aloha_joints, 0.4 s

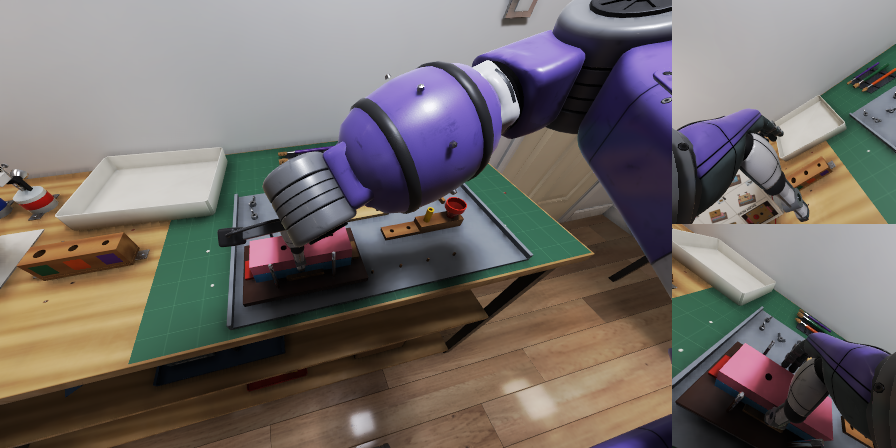R joints 132 27 -111 128 53 -79 110, 449 -15 77, -1 4 -100, 100 -1 -1, 67, tips 15 5 124, 21 88 126, 4 88 126, -13 88 122. L joints 142 75 -74 106 87 -92 30, 477 353 328, 0 0 -100, -100 0 0, 96, tips 15 12 123, 21 -106 124, 4 -106 125, -13 -107 122. Torso joints 387. Base. Head -14 48. Camera 176 -19 425, 65 -16 -74, -24 -97 0
[2.474, 1.318, -1.296, 1.855, 1.516, -1.612, 0.529, 1.00, 0.015, 0.012, 0.123, 0.021, -0.106, 0.124, 0.004, -0.106, 0.125, -0.013, -0.107, 0.122, 2.313, 0.472, -1.935, 2.236, 0.922, -1.378, 1.920, 0.70, 0.015, 0.005, 0.124, 0.021, 0.088, 0.126, 0.004, 0.088, 0.126, -0.013, 0.088, 0.122, 0.387, 0.000, 0.000, 0.000, -0.244, 0.837]

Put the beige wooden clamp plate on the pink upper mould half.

[2.478, 1.316, -1.294, 1.853, 1.517, -1.616, 0.528, 1.00, 0.015, 0.012, 0.123, 0.021, -0.106, 0.124, 0.004, -0.106, 0.125, -0.013, -0.107, 0.122, 2.369, 0.481, -1.900, 2.246, 0.997, -1.386, 1.896, 0.70, 0.015, 0.005, 0.124, 0.021, 0.088, 0.126, 0.004, 0.088, 0.126, -0.013, 0.088, 0.122, 0.386, 0.000, 0.000, 0.000, -0.244, 0.837]
